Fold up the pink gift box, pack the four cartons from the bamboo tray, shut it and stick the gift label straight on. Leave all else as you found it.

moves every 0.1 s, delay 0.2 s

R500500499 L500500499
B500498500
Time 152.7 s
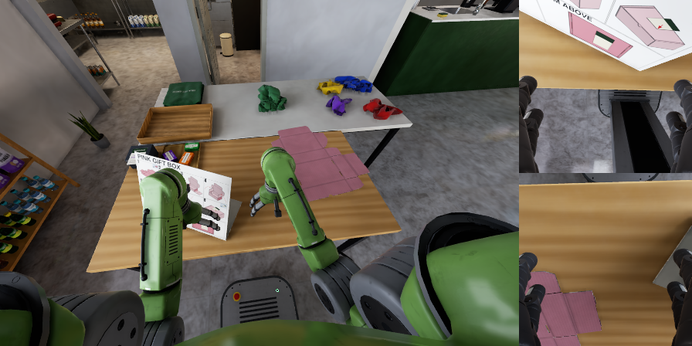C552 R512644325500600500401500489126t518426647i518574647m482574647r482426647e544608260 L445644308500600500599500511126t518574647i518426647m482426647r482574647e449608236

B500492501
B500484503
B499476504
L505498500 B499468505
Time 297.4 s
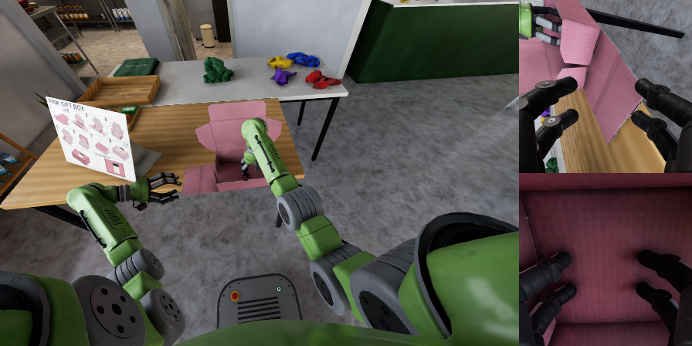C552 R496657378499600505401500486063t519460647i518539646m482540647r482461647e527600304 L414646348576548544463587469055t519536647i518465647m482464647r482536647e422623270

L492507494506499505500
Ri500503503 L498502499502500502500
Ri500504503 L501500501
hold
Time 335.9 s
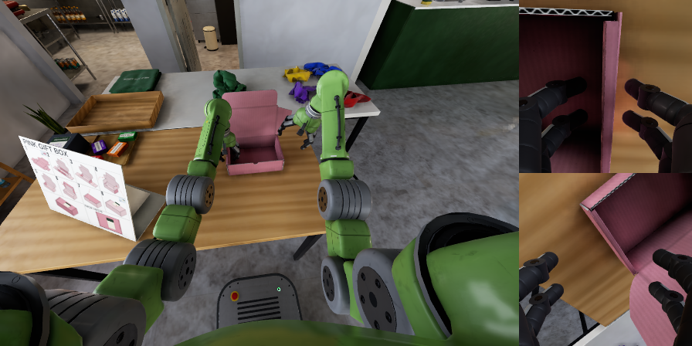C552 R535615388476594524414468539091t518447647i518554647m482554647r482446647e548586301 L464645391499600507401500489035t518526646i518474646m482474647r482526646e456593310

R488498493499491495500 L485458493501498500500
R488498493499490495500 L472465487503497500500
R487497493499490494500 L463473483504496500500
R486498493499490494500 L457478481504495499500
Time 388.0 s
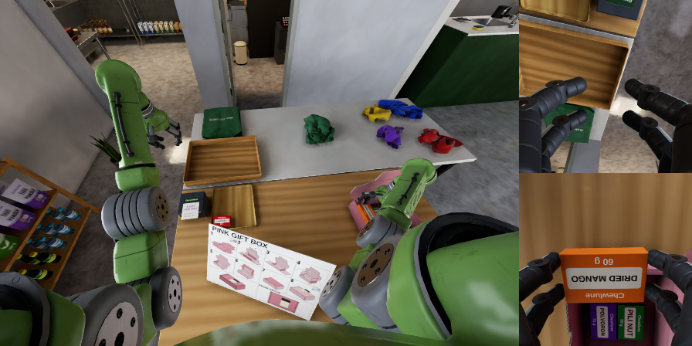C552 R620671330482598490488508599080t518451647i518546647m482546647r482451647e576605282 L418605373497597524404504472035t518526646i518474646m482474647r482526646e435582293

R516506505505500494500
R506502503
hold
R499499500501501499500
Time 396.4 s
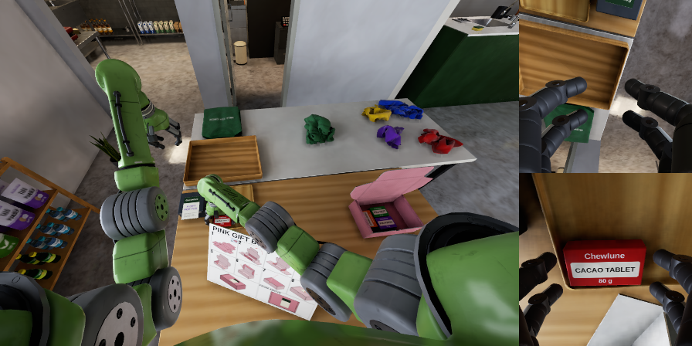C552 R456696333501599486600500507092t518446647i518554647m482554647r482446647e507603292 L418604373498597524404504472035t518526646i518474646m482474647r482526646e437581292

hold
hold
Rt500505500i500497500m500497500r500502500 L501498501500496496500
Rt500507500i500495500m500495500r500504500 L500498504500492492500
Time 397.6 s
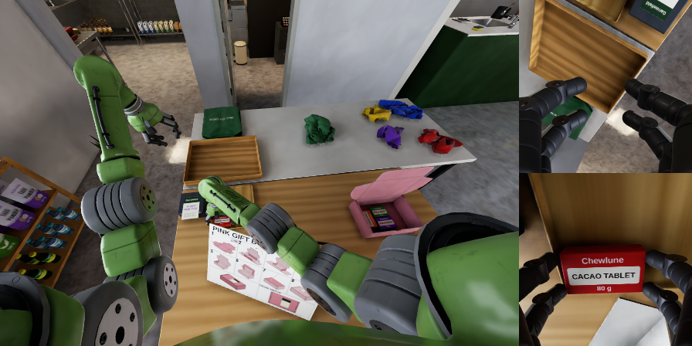C552 R456695333500599487600501507082t518447646i518546647m482546647r482451647e507605291 L417603378517595527418529450035t518526646i518474646m482474647r482526646e431576294

R508451506500493499500t500514500i500486499m500485499r500517499e506494499 L499497504500490490500e491504505
R515453510500485499500t500512500i500486499m500486499r500515499 L500497505501490490500
R520461512500479499500t500498500i500499500m500499500r500501500 L500498505501491490500
R524470513500475499500t500499500i500499501m500499501r500500501 L500498504501491491500
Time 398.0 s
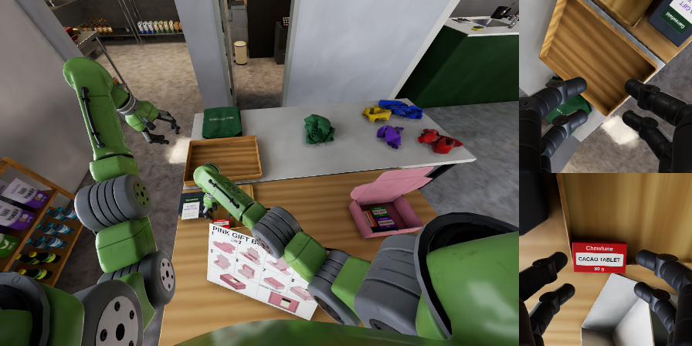C552 R457677335501599488599500514060t518458647i518534646m482535646r482462647e511605289 L417602380527592530431540439035t518526646i518474646m482474647r482526646e428575296

R525475513500474499500t500504500i500496501m500496501r500505501 L500497504501491491500
R525476513500474499500t500505500i500495500m500495500r500505500e503494504 L499498504501491490500e492507502
R525477513500474499500t500505500i500495500m500495500r500506500e506492504 L499498504501491490500e492508503
R525477513500474499500t500505500i500495500m500495500r500506500 L499498504501490490500
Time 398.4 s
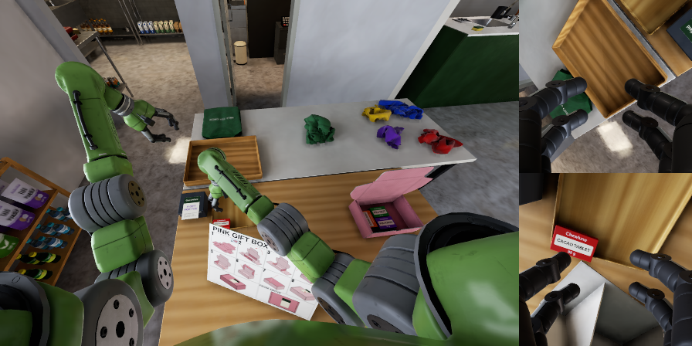C552 R467664341506599490588500548053t518461647i518530647m482531647r482466647e514600289 L416602383535587535447549431035t518526646i518474646m482474647r482526646e425575295

R524476513500474499500t500505500i500495500m500495500r500506500 L499497504501490490500
R525477512500474499500t500506500i500495500m500495500r500506500 L500499504500491490500
R525476513501474499500t500506500i500495500m500495500r500506500 L501498504500491490500
R525477512501475499500t500506500i500495500m500495500r500506500 L500498504501491491500
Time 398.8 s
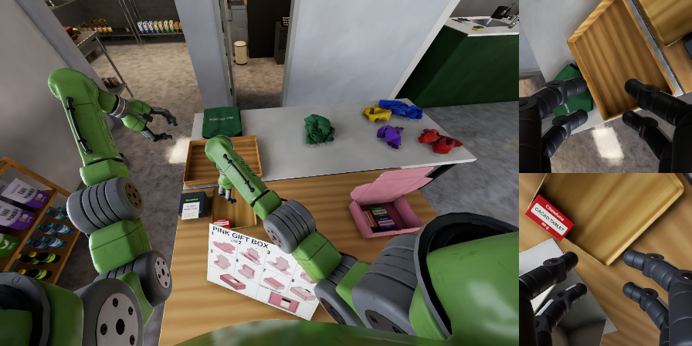C552 R477654347510599493562499578041t518467647i518524647m482525647r482473647e518598290 L416601385543581541465556425035t518526646i518474646m482474647r482526646e422578295

R524477512500475499500t500506500i500495500m500495500r500506500 L500498504501491491500
R525477513500474499500t500506500i500495500m500495500r500506500 L500498504501490490500
R525477513501474500500t500506500i500495500m500495500r500506500 L500498504501490490500
R524478512501475499500t500506500i500495500m500495500r500506500 L500498504501491490500
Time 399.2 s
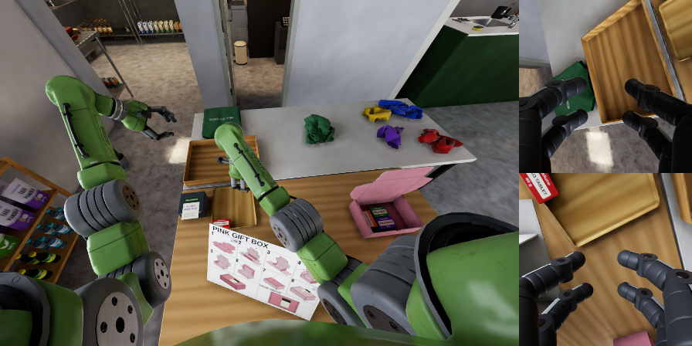C552 R488644353513599499529498596029t518474647i518519647m482519647r482479647e522596290 L415600388548574547484560422035t518526646i518474646m482474647r482526646e421579294

R521480510500479499500t500506500i500495500m500495500r500506500 L500498504501491490500
R517484507500483499500t500506500i500495500m500495500r500506500 L500498504501491491500
R510491504500490500500t500506500i500495500m500495500r500506500 L500498502501494495500
Rt500506500i500495500m500494500r500506500 L501498500500498498500
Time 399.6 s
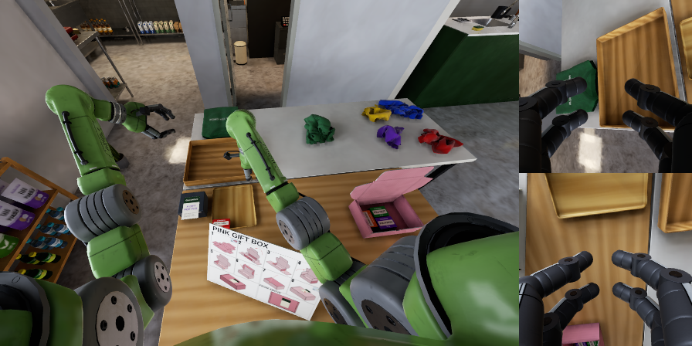C552 R497635358513599504495497600016t518482647i518513647m482514647r482486647e525595291 L415600391551566555504562421035t518526646i518474646m482474647r482526646e420581293

Rt500506500i500495500m500494500r500506500
Rt500506500i500494500m500494500r500506500
Rt500506500
Rt500506499r500503499
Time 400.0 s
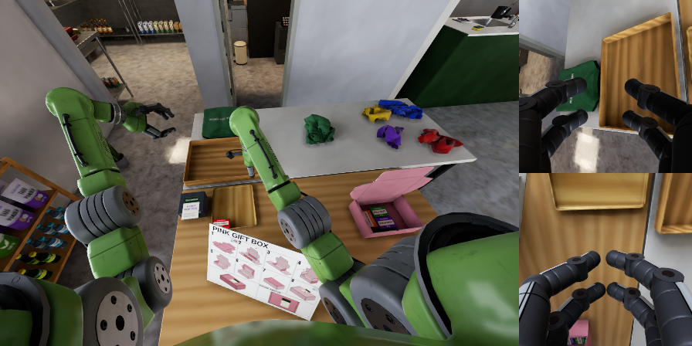C552 R498634359512599504489497599003t518489647i518508647m482508647r482493647e526594291 L414599391552564556509561422035t518526646i518474646m482474647r482526646e420582292

R502499499t500504498i500494498m500493497r500507497 L503499498
Rt500505498i500493497m500492497
Rr500507497
Rm500492497 L502499499
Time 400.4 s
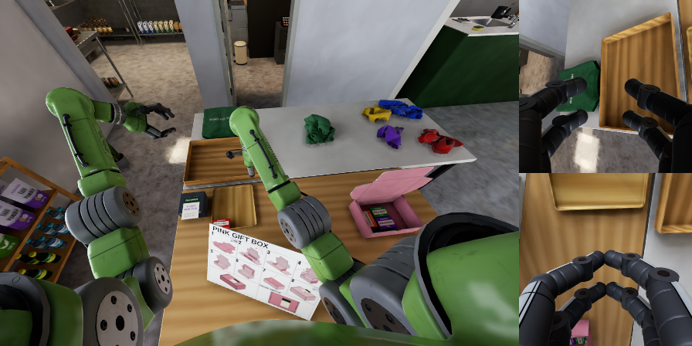C552 R498634359512599504489497599000t518493647i518506647m482507647r482494648e526594291 L415600391552564556509561422035t518526646i518474646m482474647r482526646e420582292

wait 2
Rt500504498i500494497m500493497
Rt500503498m500494497
Rr500506497
hold
R498502497500504500500t500499499i500500499m500499498r500501498
R493507495500510500500t500480502i500521503m500520502r500480502
R489511493500514500500t500465502i500538502m500543501r500458501
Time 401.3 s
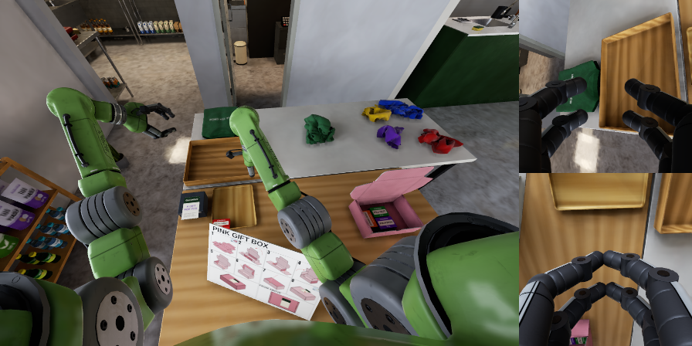C552 R498634359512599504490497599000t518492647i518505647m482506647r482494647e526594291 L415599391552564556509561422035t518526646i518474646m482474647r482526646e420582292

R488512492499516500500t500461501i500545500m500546500r500452499
R488512492499516500500t500468498i500536498m500535498
R488512493500516500500i500521497r500482497
R488512492500516500500
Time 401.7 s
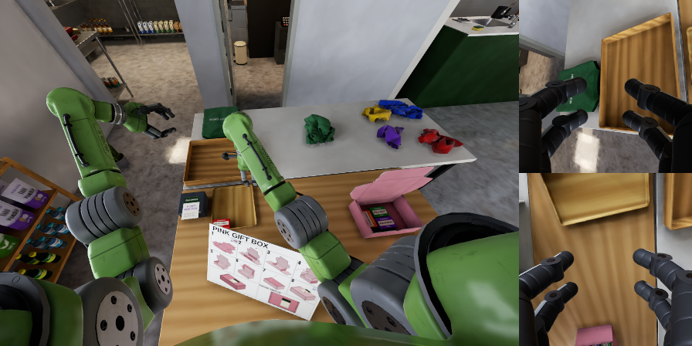C552 R493639357514599500511498599069t518456649i518541649m482545649r482455649e524594291 L415600391552564556509561422035t518526646i518474646m482474647r482526646e420582292

R488512492499516500500t500498499
R488512492499516500500i500501500m500500499r500500501
R489512493500516500500r500501500
R489512493500516500500r500501500
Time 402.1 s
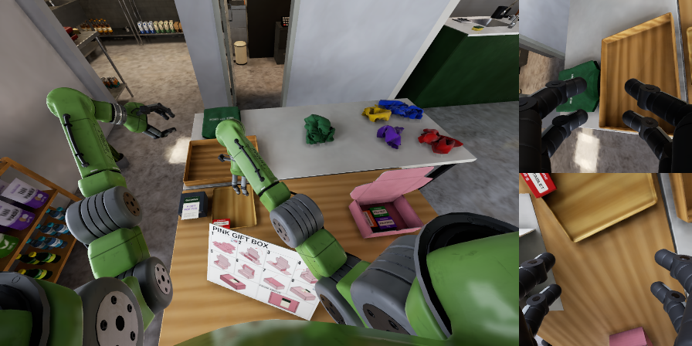C552 R488645354514599496534499594096t518444646i518556647m482556647r482444646e522593292 L415599391552564556509561422035t518526646i518474646m482474647r482526646e420582292

R488512492499516500500
R488511492499516500500e493503504 Le499499502
R488511493500516500500
R488512493500516501500
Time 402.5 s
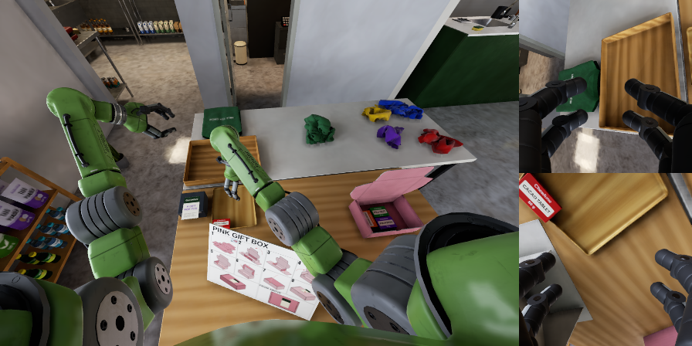C552 R482650351513599492556499583096t518444646i518556647m482555646r482445647e519592293 L415599391552564556509561422035t518526646i518474646m482474647r482526646e420582292

R488512492499516501500
R489512492499516500500
R489511493500516500500
R489512493500516500500
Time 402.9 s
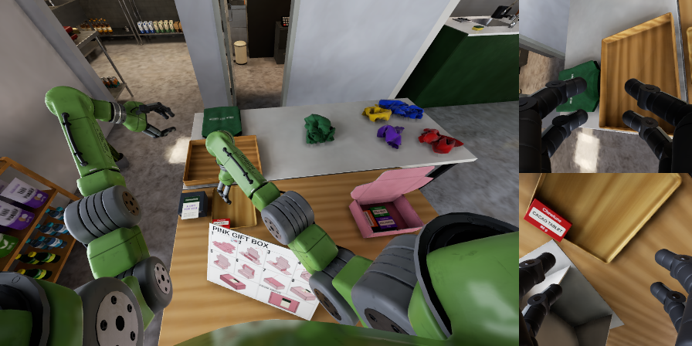C552 R476655348511599488574500567096t518444646i518556647m482555646r482445647e517593294 L415599391552564556509561422035t518526646i518474646m482474647r482526646e420581292

R488512492499515500500
R488512492499515500500
R489512492500516500500
R489512492500516500500
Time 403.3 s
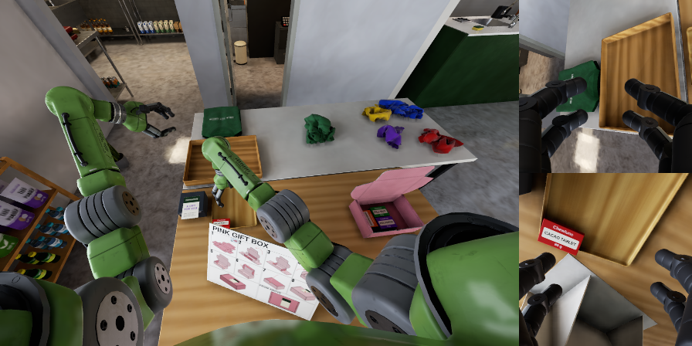C552 R470660345508598484588500548096t518444646i518556647m482555646r482445647e514593294 L415599391552564556509561422035t518526646i518474646m482474647r482526646e420581292

R489512492500516501500
R488512492500516501500
R487513492499516500500
R485516491499514500500
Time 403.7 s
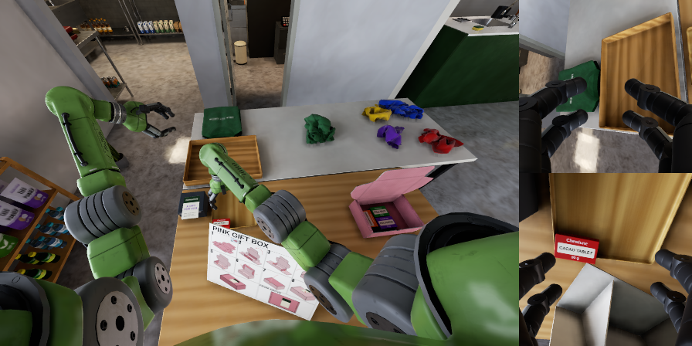C552 R465666342504598483597500525096t518444646i518556647m482555646r482445647e512593295 L415599391552564556509561422035t518526646i518474646m482474647r482526646e420581292

R483519490500511500500
R484520489500507500500
R486517490
R492511494
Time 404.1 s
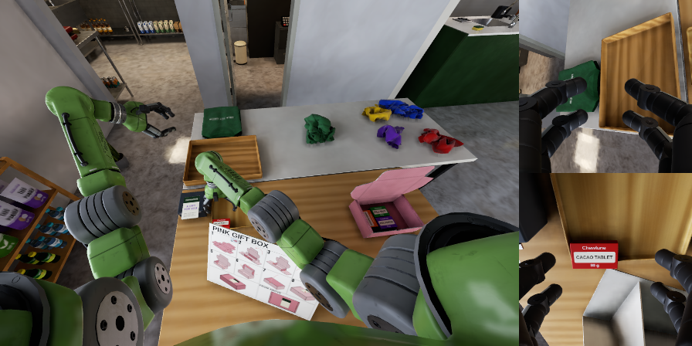C552 R458673339502598481600499507096t518444646i518556647m482555646r482445647e509595295 L415599391552565556509561422035t518526646i518474646m482474647r482526646e420581292

R497504497
Re503516497
Re503516497
hold
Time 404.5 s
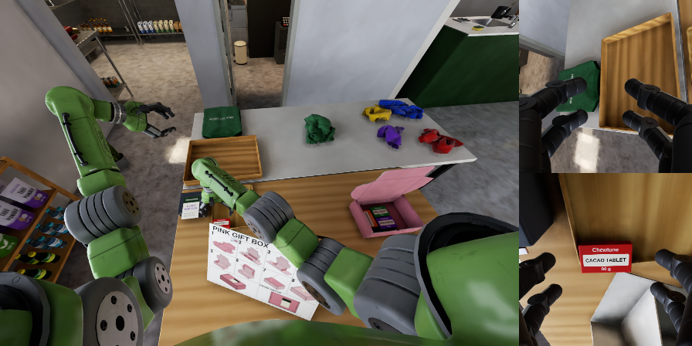C552 R454678337502598481600500506096t518444646i518556647m482555646r482445647e506596295 L415599391552564556509561422035t518526646i518474646m482474647r482526646e421581292

hold
hold
R502511491501500501500
R503523484
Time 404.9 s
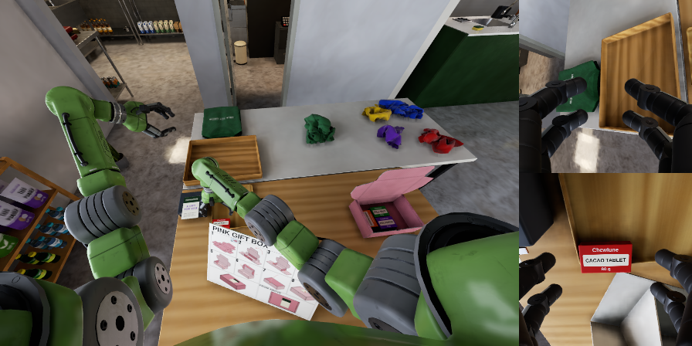C552 R454678337501598481600500506096t518444646i518556647m482555646r482445647e507599295 L415599391552564556509561422035t518526646i518474646m482474647r482526646e420581292

R504529482501500500500
R502528484
R502526489501500500500
R501520495
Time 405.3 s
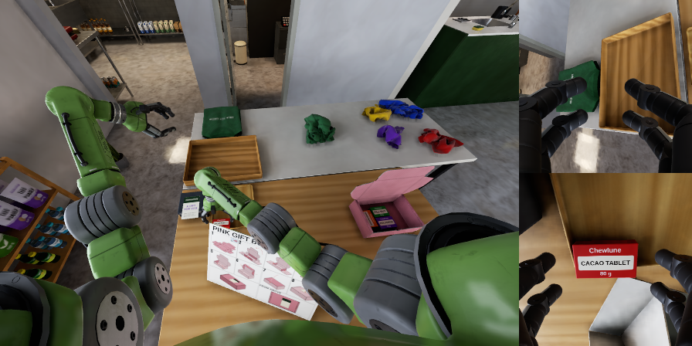C552 R455687331501598482600500506096t518444646i518556647m482555646r482445647e508604291 L415599391552564556509561422035t518526646i518474646m482474647r482526646e420581292

R501514499
R501510499
R501505500
hold
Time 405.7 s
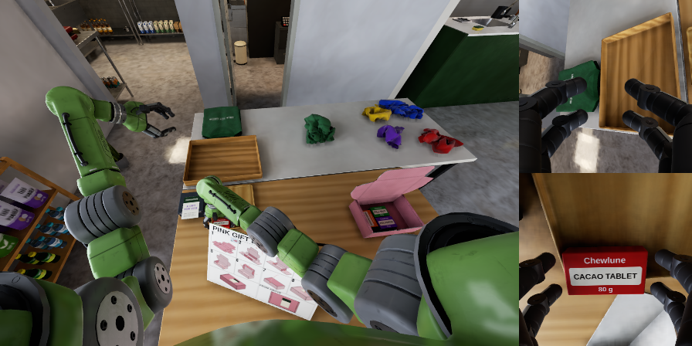C552 R455696330501598482600500505096t518444646i518556647m482555646r482445647e508608290 L415599391552564556509561422035t518526646i518474646m482474647r482526646e420581292

R501499499
hold
Rt500503501i500498500m500496501r500503500
Rt500505501i500496500m500494501r500505500
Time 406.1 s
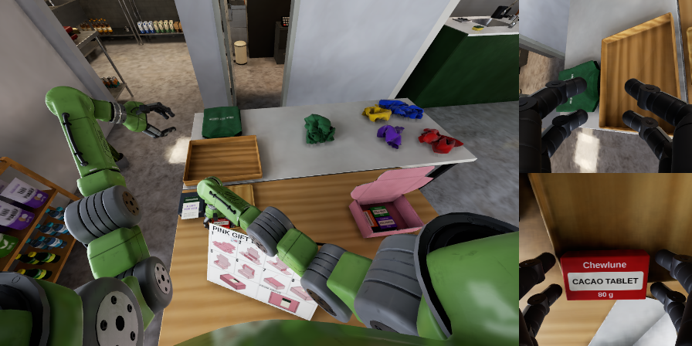C552 R455697330501598483600500506096t518444646i518556647m482555646r482445647e507608291 L415599391552564556509561422035t518526646i518474646m482474647r482526646e420581292

Rt500505500m500494500r500505500
Ri500496500r500505500
Ri500496500m500496500r500505500
Rt500502500i500496500m500495500r500505500
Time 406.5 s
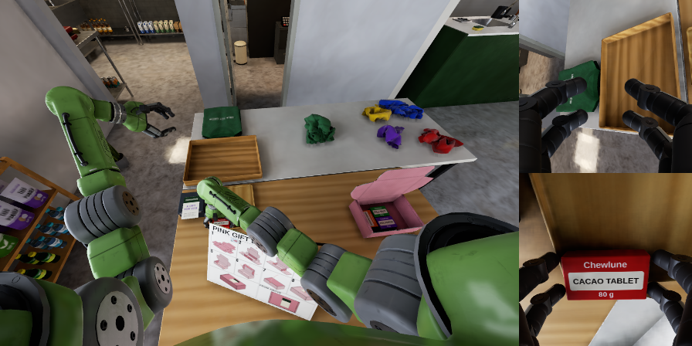C552 R455697330501598483600500506088t518449647i518553647m482550647r482449647e507608290 L415599391552564556509561422035t518526646i518474646m482474647r482526646e420581292

Rt500503500i500495500m500495500r500505500
Rt500504500i500495500m500499500r500501500
Rt500504500i500495500m500501500r500501500
Rt500499500i500499500m500499500
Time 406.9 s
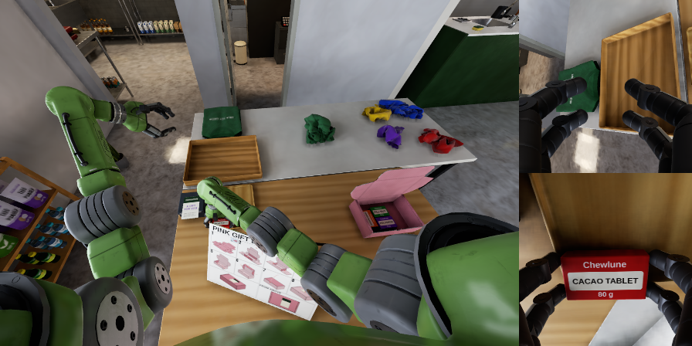C552 R455697330501598483600500506081t518451646i518548647m482548647r482452647e507608291 L415599391552564556509561422035t518526646i518474646m482474647r482526646e420581292

Rt500503500i500494500m500492500r500507500
Rt500507501i500489500m500486500r500513500
Rt500510500i500485499m500484499r500516499
Rr500516499
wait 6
R501489501
R501477503
R502464508e502490502
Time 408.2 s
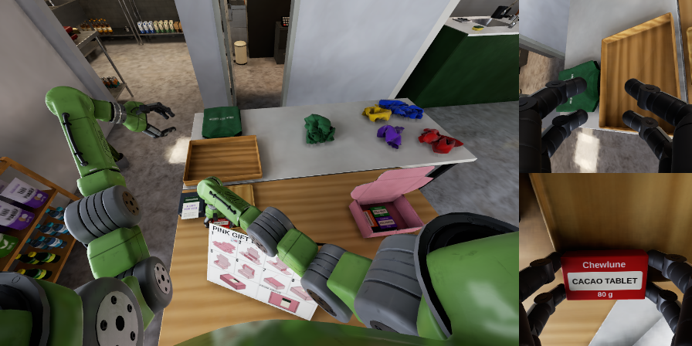C552 R455697330501598483600500506077t518453647i518546647m482546647r482453647e508608290 L415599391552564556509561422035t518526646i518474646m482474647r482526646e420581292

R503455511500498500500e502488504
R509451515501492501500
R515453516502485501500
R521462515502479502500
